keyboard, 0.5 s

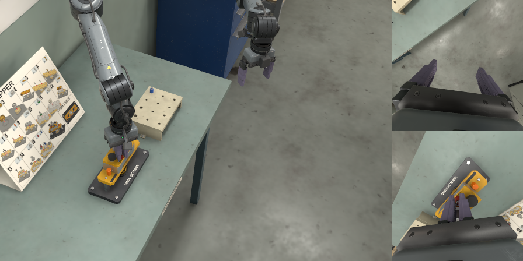R -131 1320 1157, 0 100 0, -87 0 -49, 12. L 298 1168 1405, 0 100 0, 88 0 47, 94. Base. Camera 1461, 6 72 70, 100 -8 0

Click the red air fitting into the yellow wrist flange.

R> f2 z15
